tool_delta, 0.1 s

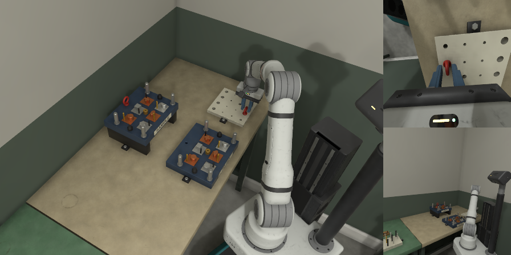R 291 1088 1117, 0 100 0, -87 0 50, 21. Base. Camera 1142, 3 74 67, 100 -4 0

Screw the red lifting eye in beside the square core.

R501500514500500500500 B500500500
